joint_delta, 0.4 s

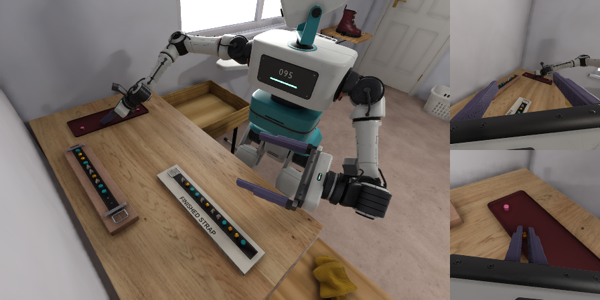R joints 32 82 -59 94 22 -58 -82, 469 -678 24, 43 -65 -63, -83 -56 0, 13. L joints 32 28 -3 102 -72 78 -28, 489 99 303, 16 -98 -7, -93 -17 33, 128. Torso joints 278. Base. Camera 862 252 692, -62 -39 -68, -60 80 8

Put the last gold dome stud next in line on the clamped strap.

R530531527552546464448487 B500500500
